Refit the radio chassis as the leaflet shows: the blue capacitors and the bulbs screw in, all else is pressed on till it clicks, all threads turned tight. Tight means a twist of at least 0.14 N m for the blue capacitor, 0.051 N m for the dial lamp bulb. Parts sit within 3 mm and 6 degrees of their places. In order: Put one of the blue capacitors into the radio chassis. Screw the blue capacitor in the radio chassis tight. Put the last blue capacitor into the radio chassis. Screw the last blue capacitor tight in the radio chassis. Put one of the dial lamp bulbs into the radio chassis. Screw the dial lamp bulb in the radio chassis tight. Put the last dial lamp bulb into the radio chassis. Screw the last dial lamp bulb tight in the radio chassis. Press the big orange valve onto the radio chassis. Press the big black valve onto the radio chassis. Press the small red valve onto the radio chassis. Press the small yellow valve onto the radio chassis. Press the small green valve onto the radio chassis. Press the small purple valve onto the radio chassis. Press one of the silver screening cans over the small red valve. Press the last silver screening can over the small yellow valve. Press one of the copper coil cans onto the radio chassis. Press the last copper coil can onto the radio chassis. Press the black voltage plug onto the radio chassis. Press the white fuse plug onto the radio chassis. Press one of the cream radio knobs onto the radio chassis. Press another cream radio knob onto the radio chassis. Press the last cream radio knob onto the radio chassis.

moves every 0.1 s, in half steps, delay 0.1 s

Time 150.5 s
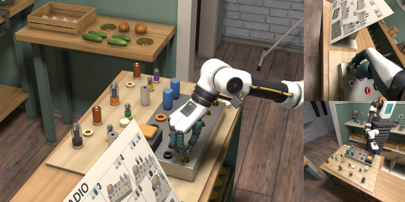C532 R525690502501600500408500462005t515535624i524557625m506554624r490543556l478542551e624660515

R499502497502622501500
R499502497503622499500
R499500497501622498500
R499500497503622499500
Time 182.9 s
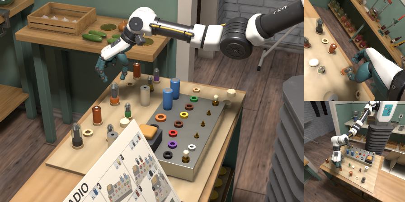C532 R469684593500600500401500489041t514518624i524575625m506575625r490540566l479539560e565634560

hold
hold
hold
hold
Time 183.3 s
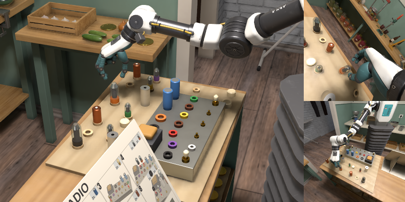C532 R469683594500600500400500490041t514518624i524575625m506575625r490540566l479539560e564634562

hold
hold
hold
hold
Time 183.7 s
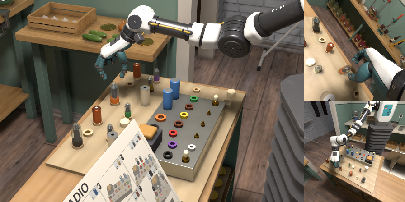C532 R468683594500600500400500490041t514518624i524575625m506575625r490540566l479539560e563633562

hold
hold
R503502499
R501510498
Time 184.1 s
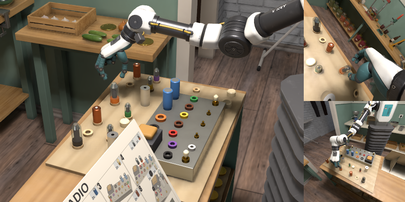C532 R469683594500600500400500490041t514518624i524575625m506575625r490540566l479539560e564634562

R502520496
R502524496
R504530497
R503532499
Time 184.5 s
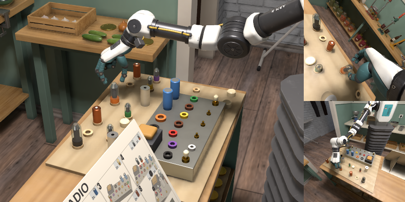C532 R468688594500600500400500490041t514518624i524575625m506575625r490540566l479539560e563633561

R504530497
R501524498t501505500i500495500m500495500
R502516496
R504510497t500505500i500495500
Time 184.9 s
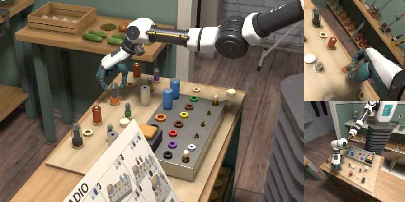C532 R468694594500600500400500490037t515520624i524573625m506572625r490540566l479539560e561633560

R504502497t500504500i500495500m500495500
Rt500504500i500495500
Rt500504500i500495500m500495500
Rt500499500i500497500m500495500
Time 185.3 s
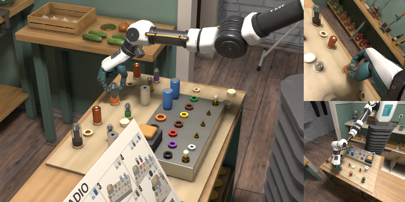C532 R468696594500600500400500490027t515525624i524567626m506567625r490540566l479539560e560632559

Ri500500499m500495500
Rt500505499i500498499m500499499
Rt501514497i499495498m500498498r500501498l500500498
Rt501516497i499494499m500497498r500500497
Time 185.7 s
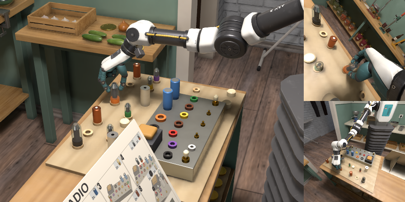C532 R468696594500600500400500490025t515525624i524566625m506565625r490540565l479539559e560632559

Rt501513497r500500497l501500497
Ri499493498m500495498r500500497
R504494497i499492498r500500497l501501498
Rr500500497l500500498
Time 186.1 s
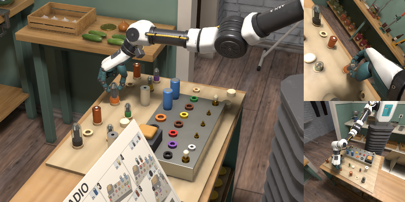C532 R468696594500600500400500490024t515526624i524566625m506565625r490540562l479539556e560632559

Rt502512497r500500497l500500498
Rt502513497l500500498
Rr500501497l500501498
R504490497t502514497i499492498m500494498l500501498
R504482497l500501498
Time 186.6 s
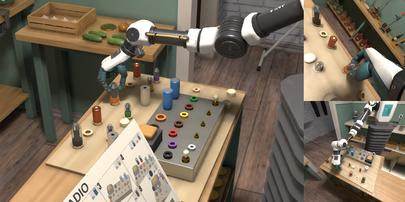C532 R468695594500600500400500490024t515526624i524566625m506565625r490540558l479540553e560633559

R505470496t502514496i499491498r499501499
R509456491t502515496l500501499
R519446481r500501499
R534440464r500502499
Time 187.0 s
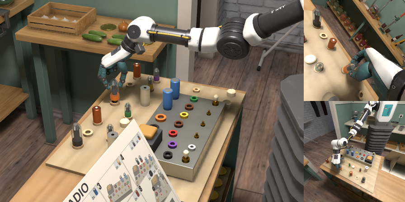C532 R469691594500600500400500490023t515526624i524565625m506565625r490541557l478541551e563634560

R551444445t502516495i498490497m500493497
R565452430
R575460420t502516496
R582466412
